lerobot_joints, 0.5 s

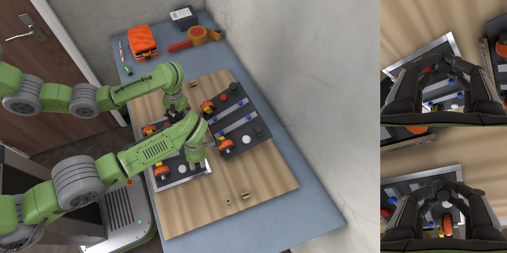R joints -9 -3 90 1 35 -108 145, 542 -123 72, 0 0 -100, -20 -98 0, 2, tips 20 -7 143, 18 10 144, -18 14 145, -18 -15 146. L joints -13 8 44 56 52 -138 -145, 549 88 73, 0 0 -100, 86 -52 0, 4, tips 20 8 144, 18 -12 145, -18 -14 145, -18 14 145. Torso joints 701. Base. Camera 470 -410 856, 12 48 -87, 93 -37 -8
{"right_j1.pos": -9.0, "right_j2.pos": -2.7, "right_j3.pos": 90.3, "right_j4.pos": 1.0, "right_j5.pos": 34.5, "right_j6.pos": -107.6, "right_j7.pos": 145.0, "right_grip.pos": 1, "right_thumb_x.pos": 20.5, "right_thumb_y.pos": -7.3, "right_thumb_z.pos": 143.3, "right_index_x.pos": 18.4, "right_index_y.pos": 10.3, "right_index_z.pos": 143.6, "right_middle_x.pos": -18.4, "right_middle_y.pos": 14.4, "right_middle_z.pos": 145.4, "right_ring_x.pos": -18.4, "right_ring_y.pos": -14.8, "right_ring_z.pos": 146.3, "left_j1.pos": -13.3, "left_j2.pos": 7.9, "left_j3.pos": 44.1, "left_j4.pos": 56.1, "left_j5.pos": 52.5, "left_j6.pos": -138.2, "left_j7.pos": -145.2, "left_grip.pos": 3, "left_thumb_x.pos": 20.4, "left_thumb_y.pos": 8.2, "left_thumb_z.pos": 143.8, "left_index_x.pos": 18.4, "left_index_y.pos": -11.5, "left_index_z.pos": 144.9, "left_middle_x.pos": -18.4, "left_middle_y.pos": -13.5, "left_middle_z.pos": 145.4, "left_ring_x.pos": -18.4, "left_ring_y.pos": 13.9, "left_ring_z.pos": 145.3, "t1.pos": 701.2, "forward.pos": 0.0, "left.pos": 0.0, "turn_left.pos": 0.0}

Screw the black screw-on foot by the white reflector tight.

{"right_j1.pos": -9.2, "right_j2.pos": -3.2, "right_j3.pos": 90.3, "right_j4.pos": 1.3, "right_j5.pos": 34.3, "right_j6.pos": -107.2, "right_j7.pos": 148.2, "right_grip.pos": 22, "right_thumb_x.pos": 18.3, "right_thumb_y.pos": -22.1, "right_thumb_z.pos": 146.8, "right_index_x.pos": 18.4, "right_index_y.pos": 21.6, "right_index_z.pos": 147.1, "right_middle_x.pos": -18.4, "right_middle_y.pos": 21.5, "right_middle_z.pos": 147.1, "right_ring_x.pos": -18.4, "right_ring_y.pos": -21.7, "right_ring_z.pos": 147.2, "left_j1.pos": -13.4, "left_j2.pos": 8.7, "left_j3.pos": 42.2, "left_j4.pos": 57.6, "left_j5.pos": 52.9, "left_j6.pos": -138.8, "left_j7.pos": -148.2, "left_grip.pos": 22, "left_thumb_x.pos": 18.3, "left_thumb_y.pos": 22.0, "left_thumb_z.pos": 146.8, "left_index_x.pos": 18.4, "left_index_y.pos": -21.8, "left_index_z.pos": 146.9, "left_middle_x.pos": -18.4, "left_middle_y.pos": -21.9, "left_middle_z.pos": 146.8, "left_ring_x.pos": -18.4, "left_ring_y.pos": 21.7, "left_ring_z.pos": 146.4, "t1.pos": 701.6, "forward.pos": -0.1, "left.pos": 0.0, "turn_left.pos": 0.0}
